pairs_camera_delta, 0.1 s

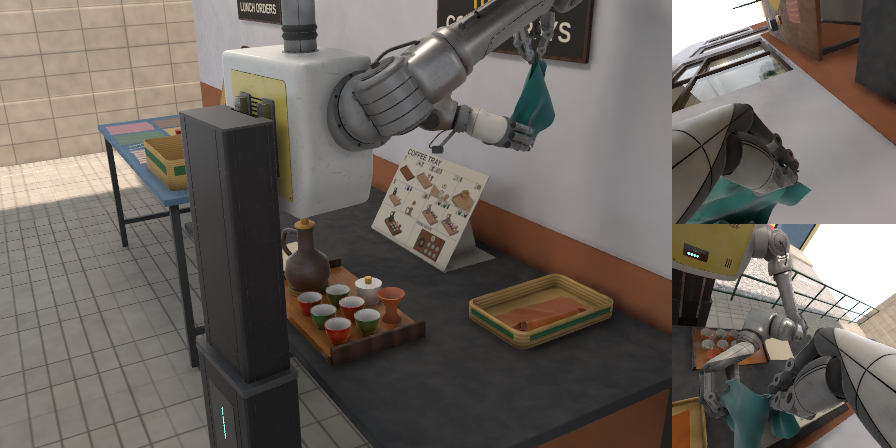R 448 -381 1512, 5 93 36, -96 -5 28, 0, tips 17 40 136, 27 53 135, 8 54 136, -11 47 60. L 441 -188 1549, 85 13 50, -45 -30 84, 0, tips 17 -41 135, 25 -54 136, 7 -55 137, -11 -52 131. Base. Camera 828, -4 -93 -36

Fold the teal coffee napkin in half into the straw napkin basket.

R: position x=+0 y=+0 z=+0 thumb thumb_x=+2 thumb_y=+20 thumb_z=-7 index index_x=-4 index_y=-9 index_z=-3 middle middle_x=-1 middle_y=-9 middle_z=-5 ring ring_x=+0 ring_y=+0 ring_z=+0 | L: position x=+0 y=+0 z=+0 thumb thumb_x=+1 thumb_y=-7 thumb_z=+0 index index_x=-1 index_y=+3 index_z=-1 middle middle_x=+0 middle_y=+4 middle_z=-1 ring ring_x=+0 ring_y=+0 ring_z=+0 | base forward=+0 left=+0 turn_left=+0.0
